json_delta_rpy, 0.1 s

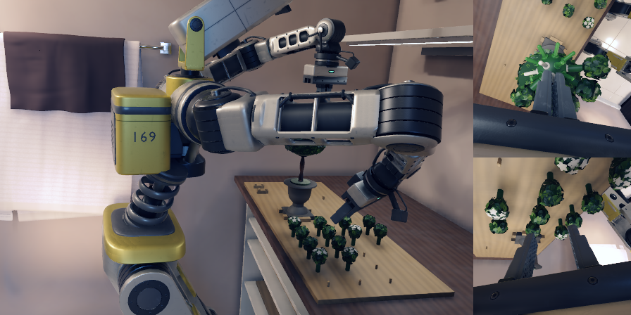R 388 -132 903, -17 59 -79, -92 -38 -9, 42. L 426 74 1122, 0 0 -100, -100 -9 0, 4. Base. Camera -163 -886 1255, 33 91 -25, 94 -33 6

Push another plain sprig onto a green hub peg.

{"right": {"position": {"x": -0.7, "y": 0.1, "z": -18.4}, "rotation": {"roll": -1.1, "pitch": 0.8, "yaw": -0.5}}, "left": {"grip": 0.00}}
